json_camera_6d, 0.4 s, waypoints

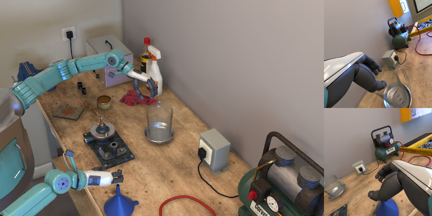R -183 225 1430, 22 -8 97, 96 22 -20, 43, tips 15 18 124, 21 76 125, 4 77 125. L -67 -50 1789, 24 91 33, -94 13 31, 29, tips 15 -25 124, 22 -69 125, 4 -69 125. Camera 1269, 2 -80 -60
{"right": {"position": [-0.183, 0.225, 1.430], "rotation": [0.195, -0.974, -0.119, 0.956, 0.216, -0.198], "gripper": 0.043, "thumb": [0.015, 0.018, 0.124], "index": [0.021, 0.076, 0.125], "middle": [0.004, 0.077, 0.125]}, "left": {"position": [-0.067, -0.050, 1.789], "rotation": [-0.241, 0.383, -0.892, -0.941, 0.131, 0.311], "gripper": 0.029, "thumb": [0.015, -0.025, 0.124], "index": [0.022, -0.069, 0.125], "middle": [0.004, -0.069, 0.125]}}

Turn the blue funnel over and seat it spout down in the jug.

{"right": {"position": [-0.165, 0.260, 1.475], "rotation": [0.071, -0.898, -0.435, 0.970, 0.163, -0.178], "gripper": 0.044, "thumb": [0.015, 0.017, 0.124], "index": [0.021, 0.076, 0.125], "middle": [0.004, 0.076, 0.125]}, "left": {"position": [-0.096, -0.054, 1.713], "rotation": [-0.112, 0.046, -0.993, -0.992, -0.056, 0.110], "gripper": 0.030, "thumb": [0.015, -0.024, 0.124], "index": [0.022, -0.069, 0.125], "middle": [0.004, -0.069, 0.125]}}
